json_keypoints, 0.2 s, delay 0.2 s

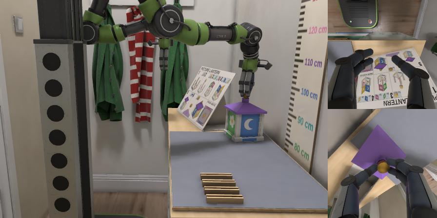R 608 22 200, -9 -12 -99, -54 -83 15, 18, tips 0 -18 144, 12 17 145, -12 18 146. L 272 305 280, 1 0 -100, 9 100 0, 41, tips 0 30 145, 12 -28 147, -12 -28 146. Base. Camera 277 -1116 395, 0 97 -23, 100 1 1
{"right": {"points": [618.3, 35.9, 318.6, 618.6, 37.5, 197.1, 597.7, 5.8, 202.7], "thumb": [0.0, -17.9, 144.1], "index": [11.5, 17.0, 145.5], "middle": [-11.5, 18.3, 145.9]}, "left": {"points": [271.6, 304.7, 399.7, 275.2, 335.0, 279.7, 269.6, 274.4, 279.7], "thumb": [0.0, 29.7, 145.2], "index": [11.5, -28.4, 146.6], "middle": [-11.5, -28.1, 146.5]}, "base": [0.0, 0.0, 0.000]}

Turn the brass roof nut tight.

{"right": {"points": [618.9, 34.0, 315.0, 615.8, 30.2, 194.5, 600.8, 12.2, 197.8], "thumb": [0.0, 5.2, 133.5], "index": [11.5, -2.0, 138.0], "middle": [-11.5, -3.2, 137.4]}, "left": {"points": [271.8, 304.3, 399.7, 275.5, 334.6, 279.7, 269.9, 274.1, 279.6], "thumb": [0.0, 29.0, 145.4], "index": [11.5, -28.9, 146.6], "middle": [-11.5, -28.2, 146.5]}, "base": [-0.1, -0.1, 0.000]}
